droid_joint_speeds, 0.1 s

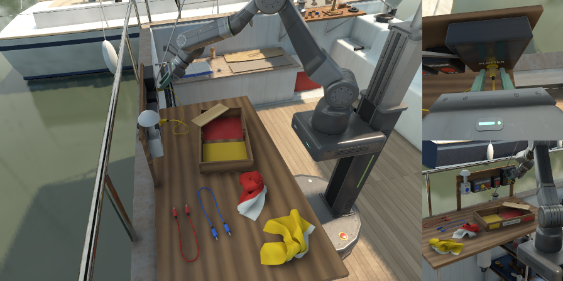R joints 24 49 61 36 32 -50, 745 -292 189, 72 1 -70, 3 -100 1, 32. Torso joints 500. Base. Camera 674 789 765, -9 -74 -66, -98 17 -5

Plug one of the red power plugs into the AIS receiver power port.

[-0.14, -0.42, 0.39, -0.39, -0.12, 0.61, 0.71, -0.001, 0.000, 0.000, 0.00]
